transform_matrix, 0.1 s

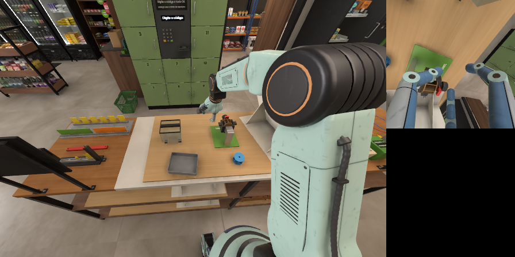R 586 69 1071, 31 0 -95, 95 1 31, 56, tips 0 -26 147, 36 21 147, -35 21 147. Base. Head -4 48. Camera 49 205 1559, 67 -4 -74, -7 -100 0
matrix: -0.009 0.951 0.310 0.586 1.000 0.009 0.002 0.069 -0.001 0.310 -0.951 1.071; gripper: 0.056; thumb: 0.000 -0.026 0.147; index: 0.036 0.021 0.147; middle: -0.035 0.021 0.147
base: 0.000 0.000 0.000
head: -0.067 0.833

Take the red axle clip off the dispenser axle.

matrix: -0.009 0.923 0.384 0.588 1.000 0.011 -0.003 0.008 -0.007 0.384 -0.923 1.068; index: 0.036 0.021 0.146
